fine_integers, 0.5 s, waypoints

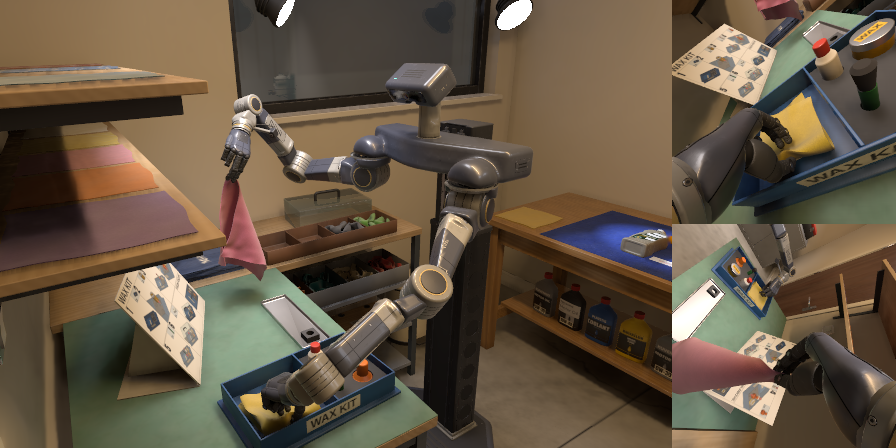R 498 -349 1218, 48 -10 -87, 20 98 0, 0, tips 16 41 125, 24 51 126, 7 49 126, -10 43 56, -22 42 51. L 629 240 838, 2 -14 -99, -12 98 -15, 20, tips 15 -29 124, 24 -64 125, 6 -65 125, -10 -40 66, -21 -39 60. Base. Camera 955 988 1576, -49 -80 -35, -85 53 -3
49842,-34883,121774,2700,26115,-683,0,1551,4115,12483,2408,5080,12557,683,4915,12591,-1003,4310,5579,-2191,4175,5058,62881,24017,83759,-1910,31197,-2278,2024,1528,-2909,12405,2381,-6398,12514,611,-6467,12499,-994,-4000,6589,-2147,-3867,5976,0,0,0

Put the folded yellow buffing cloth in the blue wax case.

49832,-34871,121784,2696,26117,-676,0,1645,5749,11872,2221,4302,12266,537,4015,12106,-1015,4335,5569,-2153,4176,5052,62831,24087,86922,-1910,31196,-2277,2037,1530,-2904,12403,2369,-6408,12478,685,-6505,12563,-997,-4004,6586,-2124,-3862,5984,-2,11,2
